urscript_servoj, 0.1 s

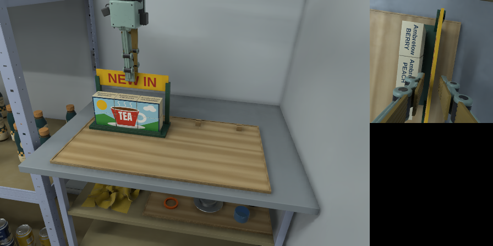R joints -1 50 66 0 64 91, 1003 18 210, 1 0 -100, 100 0 1, 30. Torso joints 151. Camera 116 -294 520, 87 11 -48, 15 -99 5
servoj([-0.0182, 0.8733, 1.1471, -0.0003, 1.1123, 1.5857])
rq_move(211)
set_torso([0.151])

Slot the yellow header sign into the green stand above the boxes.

sync()
